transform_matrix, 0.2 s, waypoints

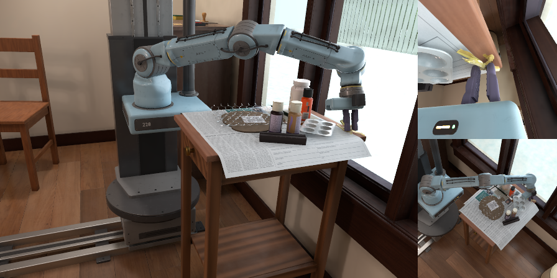R 625 502 502, 39 -6 -92, 15 99 0, 13. Base. Camera 1361 -223 833, -87 31 -38, 33 94 3
matrix: -0.909 0.155 0.386 0.625 0.142 0.988 -0.062 0.502 -0.391 -0.001 -0.920 0.502; gripper: 0.013
base: 0.000 0.000 0.000

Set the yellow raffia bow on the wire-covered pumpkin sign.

matrix: -0.910 0.166 0.380 0.621 0.151 0.986 -0.069 0.502 -0.386 -0.005 -0.922 0.510; gripper: 0.000
